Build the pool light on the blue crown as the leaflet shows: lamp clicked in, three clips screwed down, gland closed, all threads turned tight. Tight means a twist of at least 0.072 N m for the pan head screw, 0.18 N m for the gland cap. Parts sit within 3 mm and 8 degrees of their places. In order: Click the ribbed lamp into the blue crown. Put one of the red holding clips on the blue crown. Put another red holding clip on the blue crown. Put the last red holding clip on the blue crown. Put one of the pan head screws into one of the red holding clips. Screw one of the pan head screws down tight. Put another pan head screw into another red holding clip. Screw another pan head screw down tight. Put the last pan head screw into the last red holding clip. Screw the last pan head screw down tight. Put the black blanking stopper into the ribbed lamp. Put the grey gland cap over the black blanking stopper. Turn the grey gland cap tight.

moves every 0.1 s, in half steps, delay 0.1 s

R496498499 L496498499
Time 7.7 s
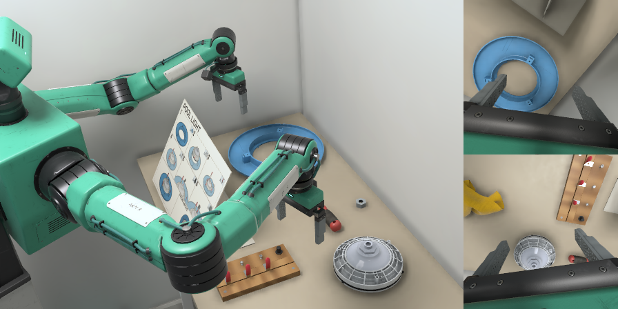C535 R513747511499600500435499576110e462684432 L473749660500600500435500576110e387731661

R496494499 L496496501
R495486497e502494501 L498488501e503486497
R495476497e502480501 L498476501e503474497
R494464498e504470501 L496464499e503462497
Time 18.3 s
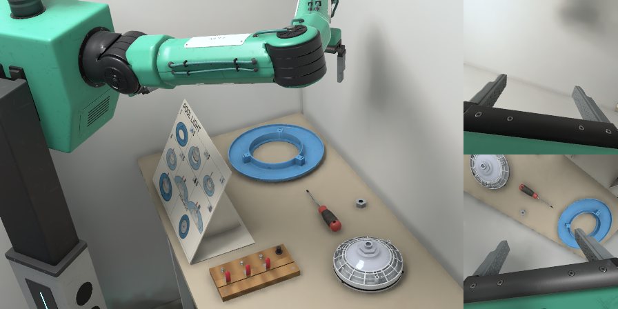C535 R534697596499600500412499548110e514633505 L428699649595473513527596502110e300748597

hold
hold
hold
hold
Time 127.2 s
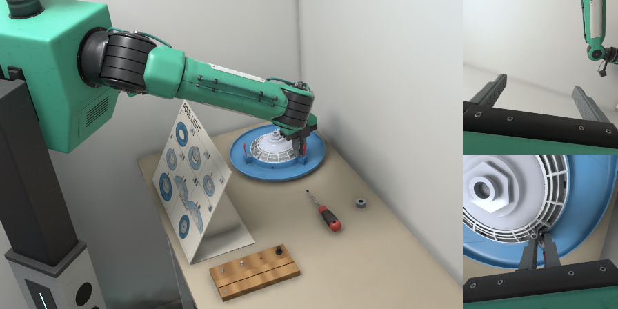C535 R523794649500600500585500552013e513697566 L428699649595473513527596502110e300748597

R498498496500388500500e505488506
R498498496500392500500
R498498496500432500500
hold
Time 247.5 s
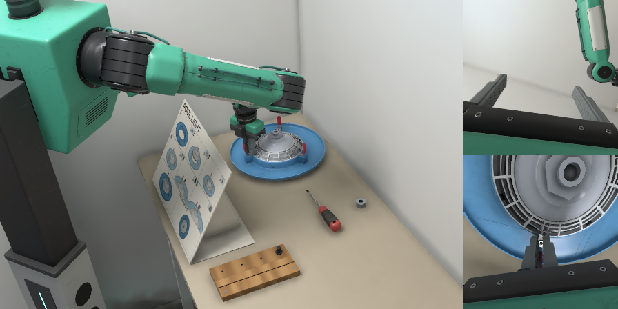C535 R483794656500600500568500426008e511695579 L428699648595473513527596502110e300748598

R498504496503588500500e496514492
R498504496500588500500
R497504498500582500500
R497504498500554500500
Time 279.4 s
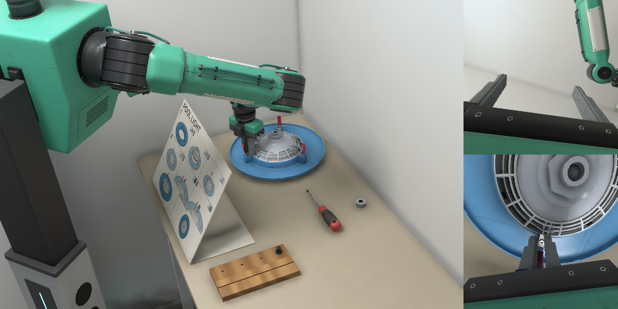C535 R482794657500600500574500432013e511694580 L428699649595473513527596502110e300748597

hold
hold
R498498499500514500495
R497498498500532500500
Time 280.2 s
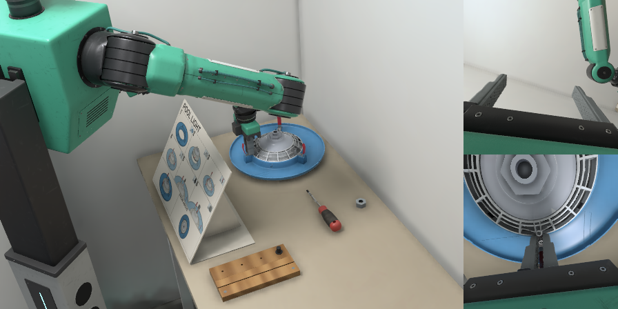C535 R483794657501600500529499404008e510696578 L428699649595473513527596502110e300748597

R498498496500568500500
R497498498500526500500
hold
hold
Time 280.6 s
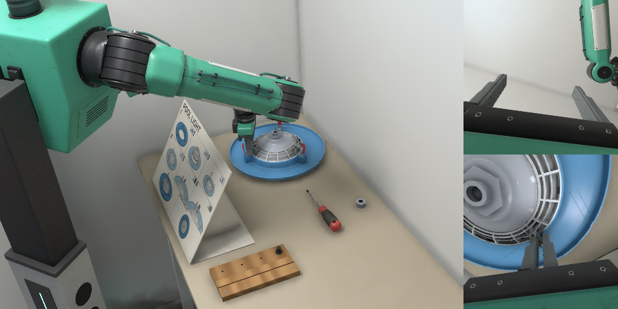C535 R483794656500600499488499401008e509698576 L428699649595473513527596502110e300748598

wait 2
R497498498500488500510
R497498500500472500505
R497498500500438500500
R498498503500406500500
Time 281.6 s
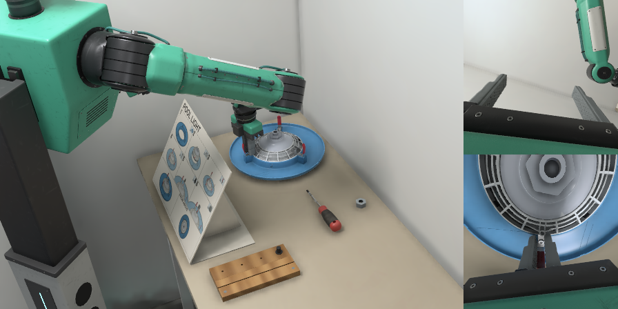C535 R482794657500600500565500424013e511694580 L428699649595473513527596502110e300748597

hold
hold
R497496500500514500495
R498498499501532498500
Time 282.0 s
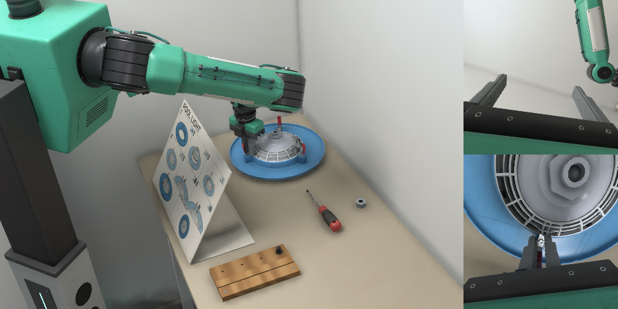C535 R482794657500600500574500432013e511694580 L428699649595473513527596502110e300748597

R498498499501566498497
R500498497501594498500
R499498494500610500500e495516489
R498498496500606500500
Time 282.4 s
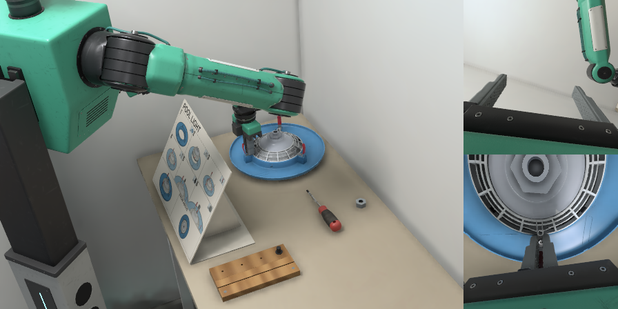C535 R483794657500600500538500407007e510696578 L428699649595473513527596502110e300748597

R498498496500566500500
R498498499501526498500
R498498499
hold
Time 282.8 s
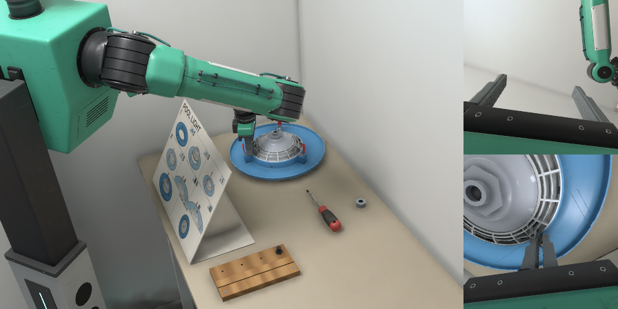C535 R483794656500600500488500401007e510698576 L428699649595473513527596502110e300748597

hold
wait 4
R500498500500490500506
R500498500500472500500
R500498500500438500500
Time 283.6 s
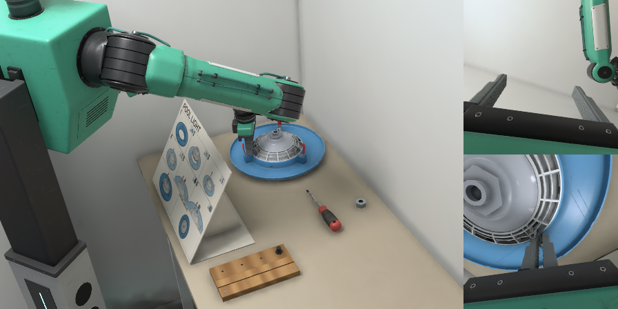C535 R483794656500600500491500400007e510698577 L428699649595473513527596502110e300748597

R500498503500406500500
R499496504498388499500
R495496504498390499500e504478522
R494496501500430500500
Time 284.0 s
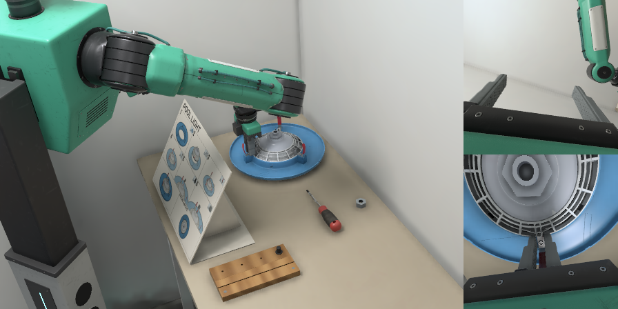C535 R483794657500600500549500413013e510696579 L428699649595473513527596502110e300748597

R496498499500472500500
hold
R498498499
R498498499500504500494
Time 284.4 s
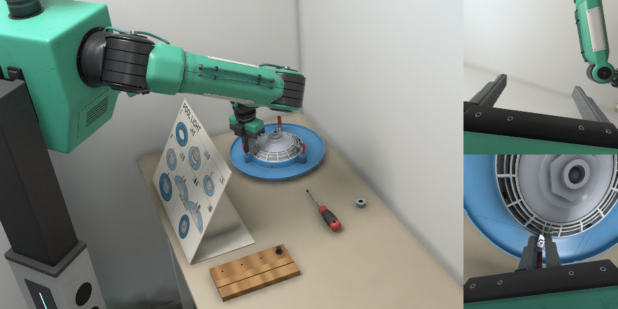C535 R483794657501600500574499432013e511694580 L428699649595473513527596502110e300748597

R498498499500514500500
R498498499500532500500
R500498497500564500500
R500498497501594498500
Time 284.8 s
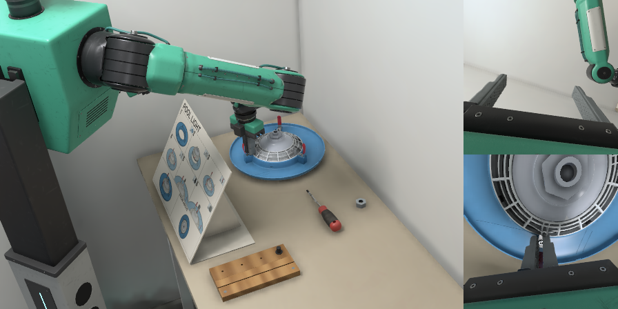C535 R483794657500600500566500425008e511694580 L428699649595473513527596502110e300748597

R498498496501608498500
R498498496501604498500e495514489
R497498498500568500500
R498498499500526500500
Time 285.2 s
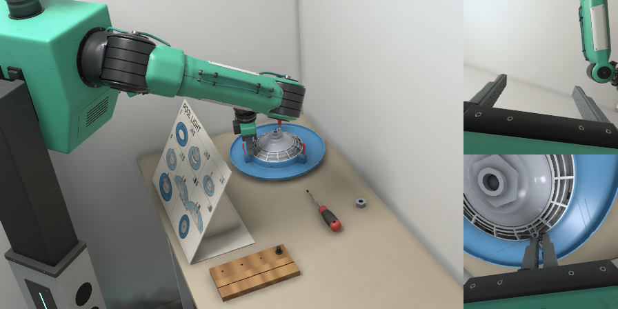C535 R483794657500600500499500400008e510698577 L428699649595473513527596502110e300748597

hold
hold
R497498500500488500505
R497498500500472500500
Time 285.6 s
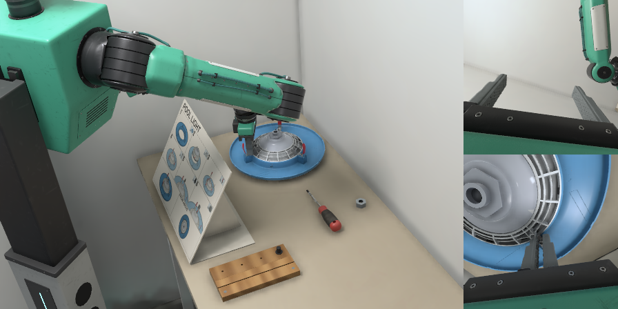C535 R483794656500600499488499401008e510698577 L428699649595473513527596502110e300748597

R497498500500438500500
R496496502500404500500
R496496502500388500500
R496498502499392502500
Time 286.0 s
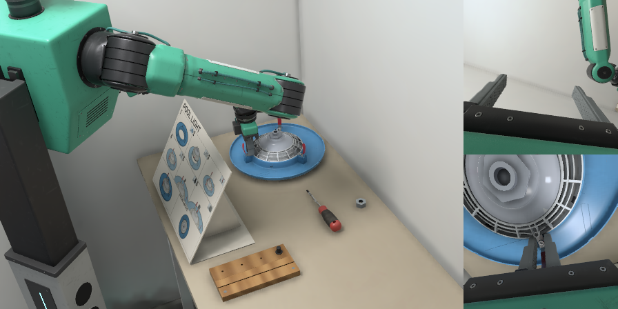C535 R483794657500600500530500404013e510696578 L428699649595473513527596502110e300748597

R496498502500432500500e503482517
R497498500500474500500
hold
hold
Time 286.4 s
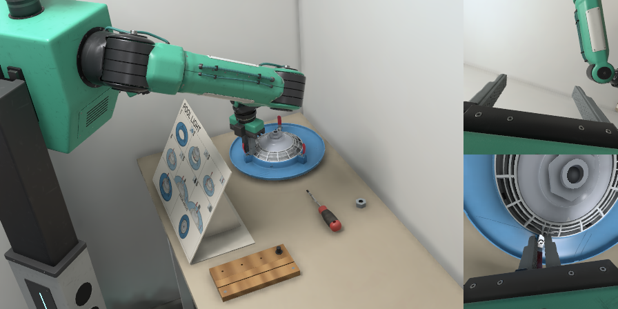C535 R483794658500600500573500432013e511693581 L428699649595473513527596502110e300748597

R497498498500514500495
R498498496500532500500
R500498497501564498500
R499498494501594498500
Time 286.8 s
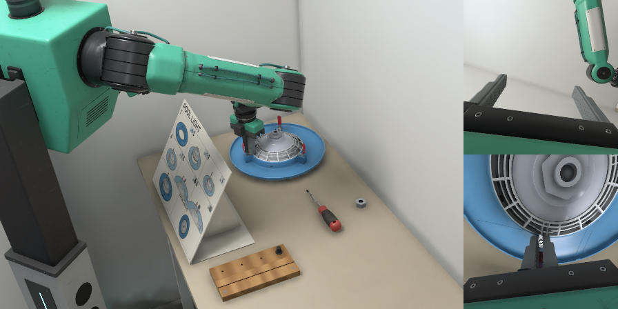C535 R483794657500600500566500425008e511694580 L428699649595473513527596502110e300748597

R499498494501610498497
R498498496500606500500
R497498498500568500500
R498498499500526500500
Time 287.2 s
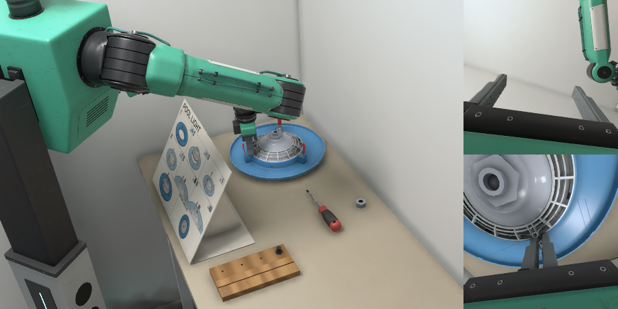C535 R483794656500600500500500400007e510698577 L428699649595473513527596502110e300748597

R497498500
hold
R497498500500498500506
R497498500500490500500
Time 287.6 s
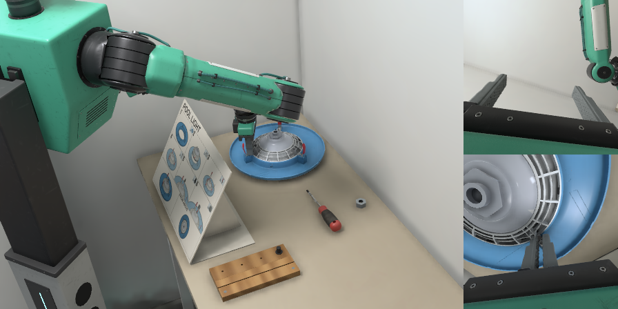C535 R483794656500600499488499401007e509699576 L428699649595473513527596502110e300748598

R497498500500474500500
R497498500500438500500
R497498500500404500500e506480516
R496498502500388500500
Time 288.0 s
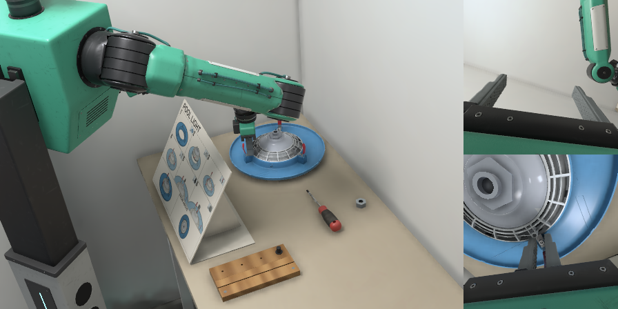C535 R483794657500600499510499401013e510698577 L428699649595473513527596502110e300748598

R496496502500392500500
R497498500500430500500
R498498499500474500500
hold
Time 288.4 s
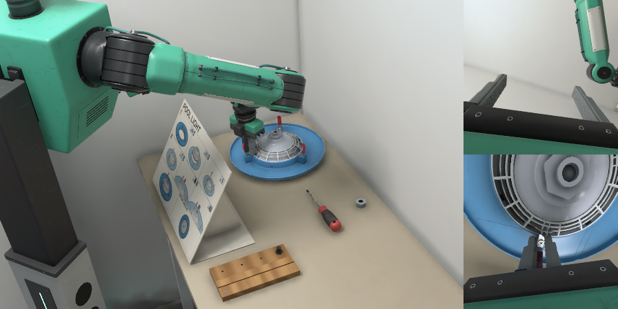C535 R483794657500600500572500431013e511694580 L428699649595473513527596502110e300748598

R496496499500500500500
R496498499500502500494
R498498499500514500500
R498498499500532500500
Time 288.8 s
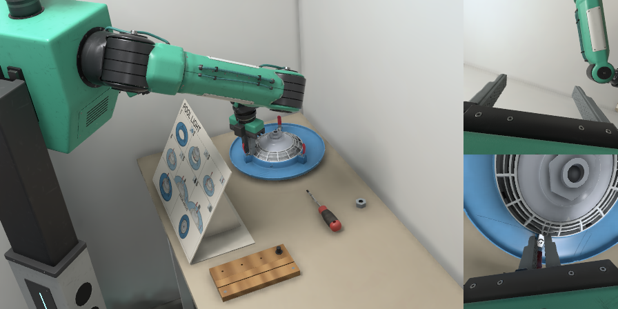C535 R482794657500600500573500432008e511694580 L428699649595473513527596502110e300748598

R500498497500566500500
R500498497501594498500e496512492
R501498496501608498500
R499498494501606498500
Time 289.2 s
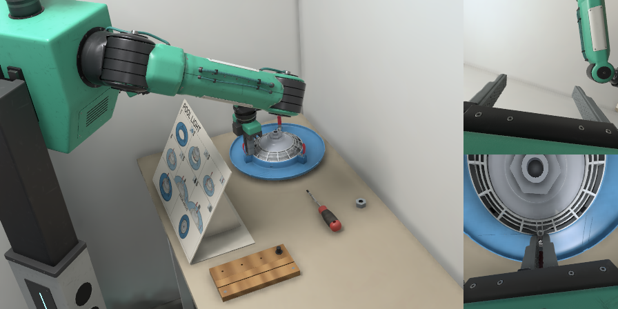C535 R483794657500600500538500407008e510696578 L428699649595473513527596502110e300748598

R498498496500568500500
R498498499500526500500
R498498499
hold
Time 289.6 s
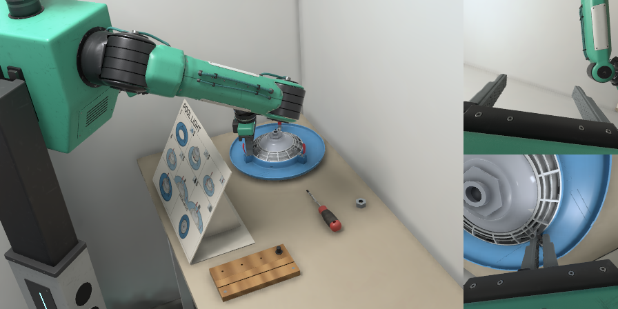C535 R483794656500600500488500401008e509698576 L428699649595473513527596502110e300748598

R498498499500496500505
R498498499500488500500
R497498500500474500500
R497498500500438500500
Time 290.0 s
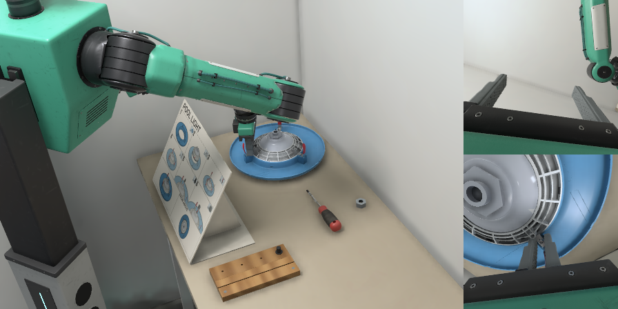C535 R483794656500600500491500400013e510698576 L428699649595473513527596502110e300748598

R496496502500404500500
R496496502498388499500e505476523
R495496504500392500500
R496498502500430500500
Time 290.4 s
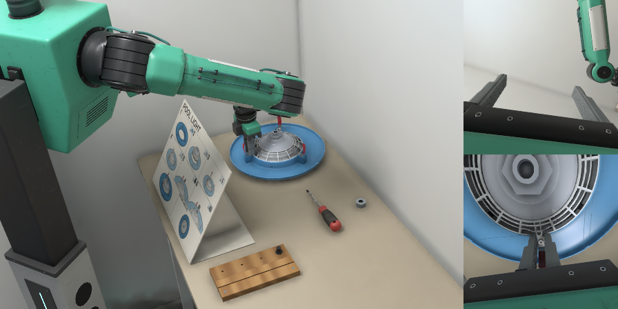C535 R483794657500600500549500413013e510695579 L428699649595473513527596502110e300748598

hold
hold
hold
R498498499500514500495
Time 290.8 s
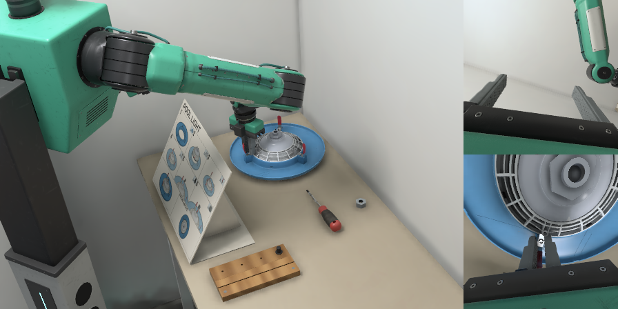C535 R483794657500600500573500432013e511693580 L428699649595473513527596502110e300748598

R498498499500532500500
R500498497500566500500
R500498497501594498500
R501498496501610498500e495518489
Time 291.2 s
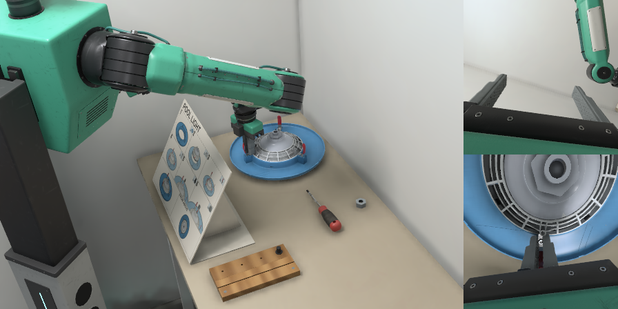C535 R483794657500600499555500416008e510695579 L428699649595473513527596502110e300748598

R498498496501606498497
R498498496500568500500
R498498499500526500500
hold
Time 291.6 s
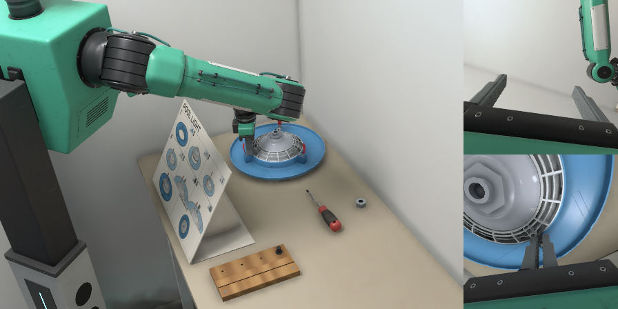C535 R483794656500600500490500401007e510698577 L428699649595473513527596502110e300748597

hold
R498498499500488500506
R498498499500472500500
R499498502500438500500
